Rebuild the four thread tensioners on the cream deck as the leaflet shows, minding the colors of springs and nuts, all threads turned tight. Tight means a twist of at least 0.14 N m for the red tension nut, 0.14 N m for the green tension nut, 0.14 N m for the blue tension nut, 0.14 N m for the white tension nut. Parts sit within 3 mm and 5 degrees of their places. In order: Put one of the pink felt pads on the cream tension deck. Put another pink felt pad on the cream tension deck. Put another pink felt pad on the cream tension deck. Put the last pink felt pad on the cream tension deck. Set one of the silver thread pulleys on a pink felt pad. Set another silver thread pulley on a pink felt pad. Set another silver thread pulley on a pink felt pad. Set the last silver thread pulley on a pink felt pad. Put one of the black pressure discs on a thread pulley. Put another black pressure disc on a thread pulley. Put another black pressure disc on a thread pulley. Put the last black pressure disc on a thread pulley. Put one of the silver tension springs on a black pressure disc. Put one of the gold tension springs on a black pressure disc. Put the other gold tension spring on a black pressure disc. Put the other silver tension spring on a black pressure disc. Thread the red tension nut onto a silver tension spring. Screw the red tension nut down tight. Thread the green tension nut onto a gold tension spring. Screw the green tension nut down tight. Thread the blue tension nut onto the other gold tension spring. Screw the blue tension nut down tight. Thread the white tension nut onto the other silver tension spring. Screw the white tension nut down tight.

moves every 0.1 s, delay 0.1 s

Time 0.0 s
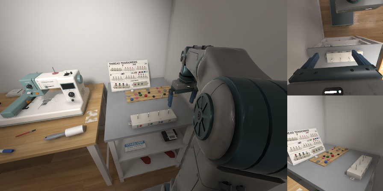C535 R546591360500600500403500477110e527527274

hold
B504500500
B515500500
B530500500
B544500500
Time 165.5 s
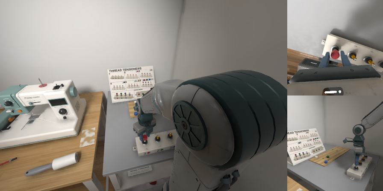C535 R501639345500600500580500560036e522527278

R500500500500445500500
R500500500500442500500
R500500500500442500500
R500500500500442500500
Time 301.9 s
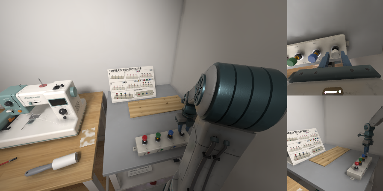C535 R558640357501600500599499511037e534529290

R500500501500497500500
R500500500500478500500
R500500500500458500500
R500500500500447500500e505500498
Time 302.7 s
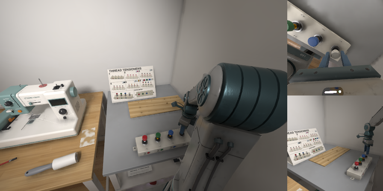C535 R558640357501600500546500589036e535529289

R500500500499444500500
R500500500499444500500
R500500500500445500500
R500500500500445500500
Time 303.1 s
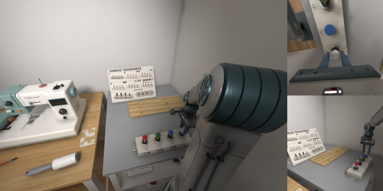C535 R558640357501600500479500598036e536529289

R500499500500444500500
R500500500500444500500
R500500500500445500500
R500500500500445500500
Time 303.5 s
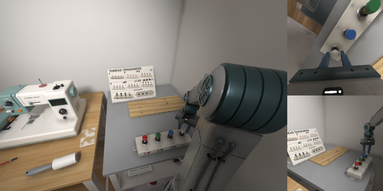C535 R558640357500600500411500545036e536529289

R500500500500444500500
R500500500500444500500e505500498
R500500500500444499500
R501500500500445499500
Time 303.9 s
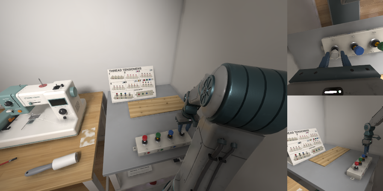C535 R558640357500600500405500469036e538529289

R499500500500444500500
R500500500500444500500
R500499500500444500500
R500500500500445500500
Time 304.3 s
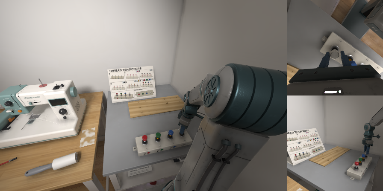C535 R558640357500600500456500410036e538529289

R500500500500445500500
R500500500500444500500
R500499500500444499500e506500498
R500500500500444499500
